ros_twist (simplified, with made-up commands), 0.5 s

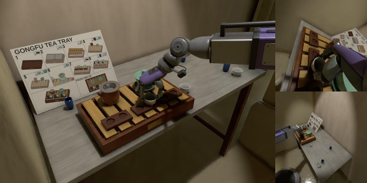R 641 286 110, 3 -1 -100, 60 80 1, 44, tips 15 15 122, 24 73 123, 7 73 123, -8 28 65, -16 31 56. Base. Camera 202 715 575, 62 -53 -58, -66 -75 -3

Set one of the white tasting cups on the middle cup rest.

twist: {linear: {x: -0.001, y: 0.000, z: 0.001}, angular: {x: 0.00, y: 0.00, z: 0.00}}
gripper: {position: 0.049}
thumb: {thumb_x: -0.001, thumb_y: -0.020, thumb_z: 0.002}
index: {index_x: 0.001, index_y: 0.014, index_z: 0.001}
middle: {middle_x: 0.000, middle_y: 0.014, middle_z: 0.002}
ring: {ring_x: 0.001, ring_y: 0.000, ring_z: 0.002}
little: {little_x: 0.000, little_y: 0.000, little_z: -0.002}
cmd_vel: {linear: {x: 0.000, y: 0.000}, angular: {z: 0.000}}
